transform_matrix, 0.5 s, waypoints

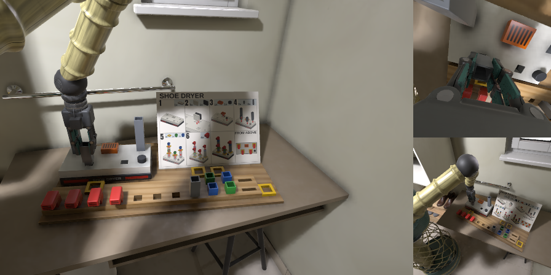R 636 33 144, 1 0 -100, 48 -88 0, 31. Camera 72 -561 633, 83 24 -51, 32 -95 6
matrix: 0.878 0.478 0.009 0.636 0.478 -0.878 0.002 0.033 0.009 0.002 -1.000 0.144; gripper: 0.031

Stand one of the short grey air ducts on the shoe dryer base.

matrix: 0.875 0.484 0.002 0.635 0.484 -0.875 0.004 0.033 0.004 -0.002 -1.000 0.132; gripper: 0.024
